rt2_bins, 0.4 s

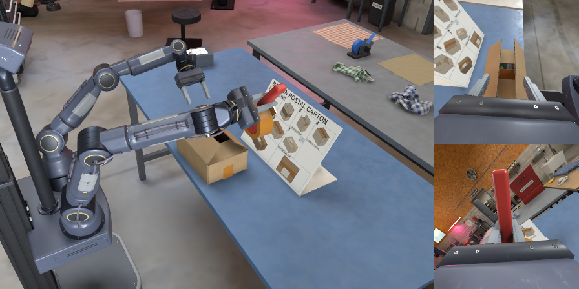R 635 -462 466, 100 1 0, 0 -79 -62, 22. L 619 -26 243, 0 -77 -64, -100 0 0, 75. Base. Camera -16 -1264 1083, 40 68 -61, 87 -50 1

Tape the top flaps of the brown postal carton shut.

0 128 128 127 128 128 128 255 129 128 120 128 128 128 81 128 128 128
